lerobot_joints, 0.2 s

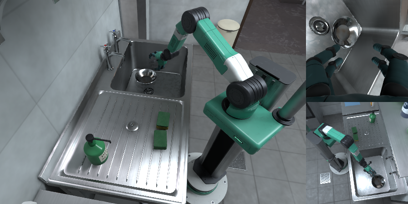R joints 94 63 95 -5 -20 3, 23 -682 280, -1 -68 -73, -2 -73 68, 75, tips 19 -46 146, 18 45 146, -18 45 146, -18 -45 146. Torso joints 910. Camera 691 208 1139, -38 -52 -76, -81 58 1
{"j1.pos": 93.7, "j2.pos": 62.6, "j3.pos": 94.9, "j4.pos": -4.9, "j5.pos": -20.4, "j6.pos": 2.9, "grip.pos": 59, "thumb_x.pos": 18.5, "thumb_y.pos": -46.0, "thumb_z.pos": 146.4, "index_x.pos": 18.4, "index_y.pos": 45.0, "index_z.pos": 146.4, "middle_x.pos": -18.4, "middle_y.pos": 45.5, "middle_z.pos": 146.3, "ring_x.pos": -18.4, "ring_y.pos": -45.3, "ring_z.pos": 146.4, "t1.pos": 909.7}

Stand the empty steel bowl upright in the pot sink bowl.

{"j1.pos": 93.8, "j2.pos": 56.0, "j3.pos": 97.1, "j4.pos": -5.6, "j5.pos": -15.4, "j6.pos": 3.7, "grip.pos": 60, "thumb_x.pos": 18.5, "thumb_y.pos": -46.6, "thumb_z.pos": 146.4, "index_x.pos": 18.4, "index_y.pos": 45.8, "index_z.pos": 146.2, "middle_x.pos": -18.4, "middle_y.pos": 45.7, "middle_z.pos": 146.1, "ring_x.pos": -18.4, "ring_y.pos": -45.0, "ring_z.pos": 145.9, "t1.pos": 909.6}
